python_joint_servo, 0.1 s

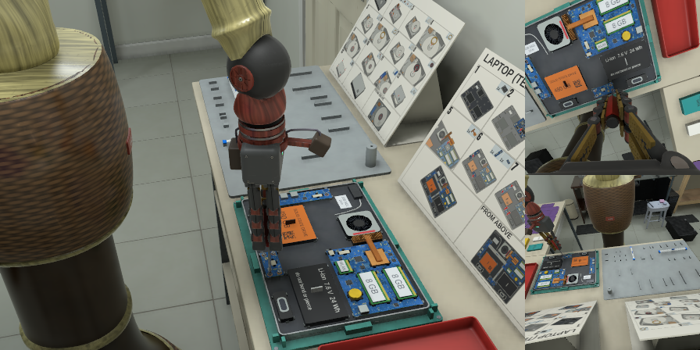R joints 38 23 43 91 1 23 154, 438 -311 956, 0 0 -100, -21 -98 -1, 16. Torso joints 409. Camera 384 -1005 1539, 6 82 -56, 99 -10 -5
arm.servo_j([0.657, 0.403, 0.745, 1.592, 0.017, 0.398, 2.679])
arm.gripper.move(0.016)
torso.move(0.409)

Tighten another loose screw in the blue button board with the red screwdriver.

arm.servo_j([0.655, 0.387, 0.744, 1.602, 0.010, 0.397, 2.765])
arm.gripper.move(0.000)
